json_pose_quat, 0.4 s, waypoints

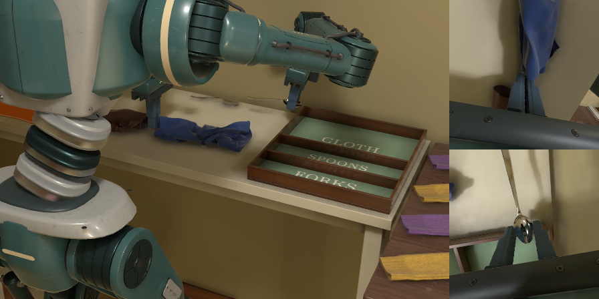R 570 -245 66, 18 19 -96, 98 3 19, 28. L 400 45 28, -1 0 -100, -100 6 1, 2. Base. Camera -886 -650 719, 82 33 -46, 38 -93 1
{"right": {"position": [0.570, -0.245, 0.066], "rotation": [0.001, -0.684, -0.717, -0.134], "gripper": 0.028}, "left": {"position": [0.400, 0.045, 0.028], "rotation": [0.004, 0.685, -0.728, -0.006], "gripper": 0.002}, "base": [0.000, 0.000, 0.000]}

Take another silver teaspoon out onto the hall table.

{"right": {"position": [0.592, -0.223, 0.052], "rotation": [-0.013, -0.717, -0.680, -0.151], "gripper": 0.022}, "left": {"rotation": [0.004, 0.685, -0.729, -0.006], "gripper": 0.000}}
